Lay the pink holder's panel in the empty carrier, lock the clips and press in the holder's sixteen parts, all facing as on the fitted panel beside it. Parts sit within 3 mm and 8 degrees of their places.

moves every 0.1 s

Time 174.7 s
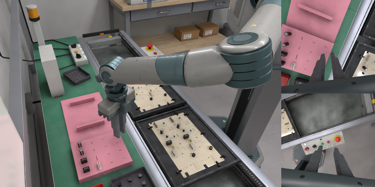C538 R513595575500600500504500600036e556542647 L481652387500600501563499577018e556556356

L478494452499524501500
L479495451499523501500
L479495451499523501500
L480496452499523501500
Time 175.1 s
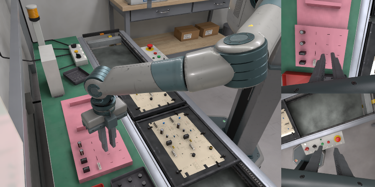C538 R513595575500600500504500600036e556542647 L474651373500600501580499560018e554557358

L483501460499519501500
L487507470499515500500
L492507483
hold
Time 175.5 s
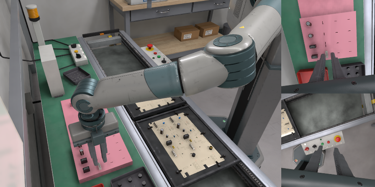C538 R513595575500600500504500600036e556542647 L468652360500600501591500542018e550559361

hold
L501498500500501501500
hold
hold
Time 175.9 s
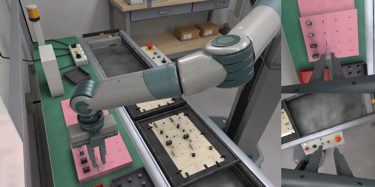C538 R513595575500600500504500600036e556542647 L468652358500600501592500540018e550560361

hold
L501508501
L501515501
L501517501
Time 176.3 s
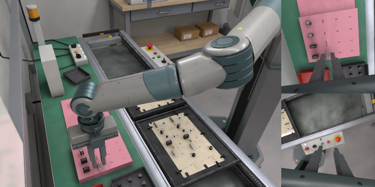C538 R513595575500600500504500600036e556542647 L468655358500600501592500539018e549561362

L500512501
hold
hold
hold
